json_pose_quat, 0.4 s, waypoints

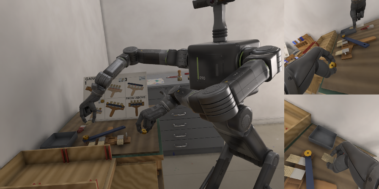R 566 -353 100, 6 21 -98, 79 -60 -8, 13, tips 15 28 124, 15 66 125, 7 45 62, -10 42 56, -22 42 51. L 393 -104 78, 28 -25 -93, -94 12 -32, 17, tips 15 -30 124, 24 -60 125, 6 -64 126, -10 -43 56, -22 -42 51. Base. Camera 822 660 473, -48 -84 -25, -85 52 -10
{"right": {"position": [0.566, -0.353, 0.100], "rotation": [0.082, -0.892, -0.438, -0.072], "gripper": 0.013, "thumb": [0.015, 0.028, 0.124], "index": [0.015, 0.066, 0.125], "middle": [0.007, 0.045, 0.062], "ring": [-0.010, 0.042, 0.056], "little": [-0.022, 0.042, 0.051]}, "left": {"position": [0.393, -0.104, 0.078], "rotation": [0.026, -0.637, 0.747, -0.188], "gripper": 0.017, "thumb": [0.015, -0.030, 0.124], "index": [0.024, -0.060, 0.125], "middle": [0.006, -0.064, 0.126], "ring": [-0.010, -0.043, 0.056], "little": [-0.022, -0.042, 0.051]}, "base": [0.000, 0.000, 0.000]}

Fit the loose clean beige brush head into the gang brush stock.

{"right": {"position": [0.544, -0.257, 0.095], "rotation": [0.104, -0.871, -0.476, -0.062], "gripper": 0.000, "thumb": [0.016, 0.041, 0.121], "index": [0.017, 0.054, 0.122], "middle": [0.007, 0.045, 0.063], "little": [-0.021, 0.042, 0.051]}, "left": {"position": [0.392, -0.104, 0.078], "gripper": 0.002, "thumb": [0.016, -0.048, 0.119], "index": [0.023, -0.055, 0.123], "middle": [0.006, -0.053, 0.122], "ring": [-0.011, -0.043, 0.056]}}
